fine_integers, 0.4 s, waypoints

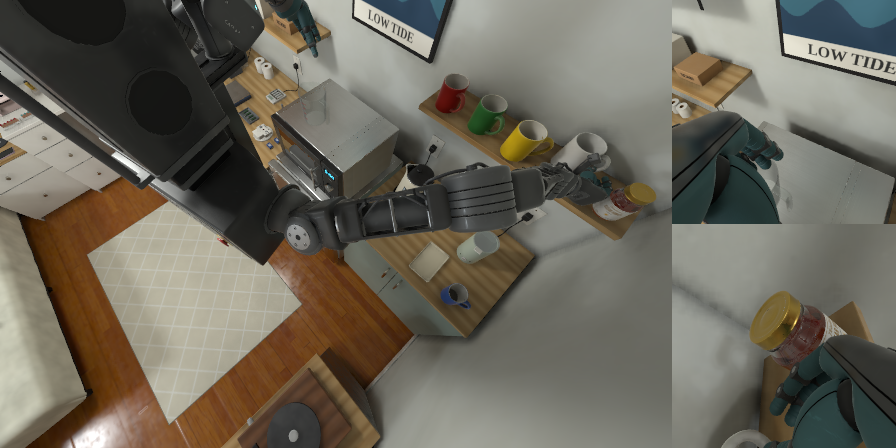R 610 -800 1413, 95 -20 -23, -27 -89 -36, 22, tips 15 28 125, 24 65 125, 6 65 125, -10 41 66. L 490 47 1567, 5 -44 -90, -81 -54 22, 96, tips 15 12 123, 21 -106 124, 4 -106 125, -13 -107 122. Base. Camera -103 -424 2000, 32 24 -92, 54 -84 -3
60967,-80015,141298,-22824,6861,-18838,2190,1494,2817,12459,2387,6532,12545,605,6483,12550,-978,4057,6603,49037,4653,156684,24414,-12312,3516,9600,1505,1196,12310,2111,-10566,12424,399,-10619,12530,-1256,-10691,12154,0,0,0

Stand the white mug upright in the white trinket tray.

62455,-80833,140861,-22819,6954,-18875,2155,1510,2820,12462,2403,6472,12558,603,6500,12556,-977,4065,6603,49028,4658,156681,24407,-12310,3513,9600,1502,1195,12310,2112,-10562,12425,399,-10616,12531,-1257,-10691,12154,-1,-10,-1
